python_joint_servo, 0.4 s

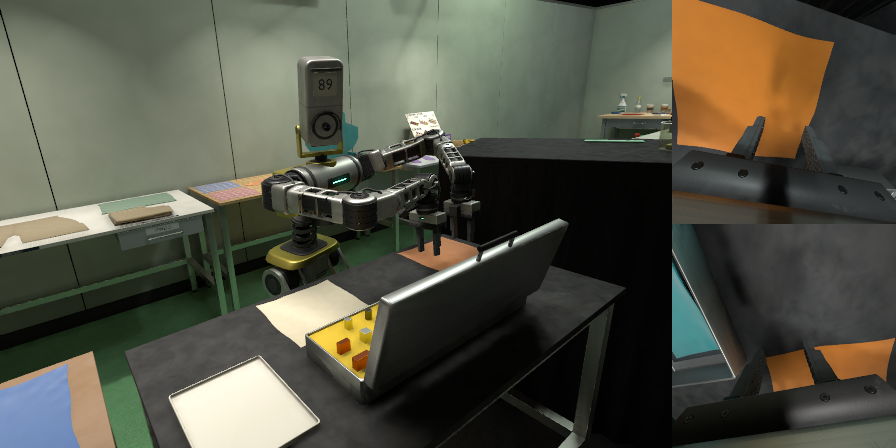R joints 87 4 -86 90 82 -95 11, 408 54 86, 8 -3 -100, -96 28 -8, 52. L joints 113 47 -119 105 99 -71 -53, 454 214 86, 8 -3 -100, 96 -28 9, 52. Torso joints 358. Base. Camera 895 -1012 557, -59 74 -31, 79 61 -6
right.servo_j([1.519, 0.077, -1.505, 1.570, 1.437, -1.652, 0.201])
right.gripper.move(0.052)
left.servo_j([1.973, 0.823, -2.084, 1.838, 1.731, -1.233, -0.924])
left.gripper.move(0.052)
torso.move(0.358)
base.move(0.000, 0.000, 0.000)

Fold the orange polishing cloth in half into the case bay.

right.servo_j([1.477, -0.165, -1.510, 1.352, 1.442, -1.628, 0.226])
right.gripper.move(0.055)
left.servo_j([1.988, 1.031, -2.143, 1.875, 1.698, -1.293, -1.088])
left.gripper.move(0.055)
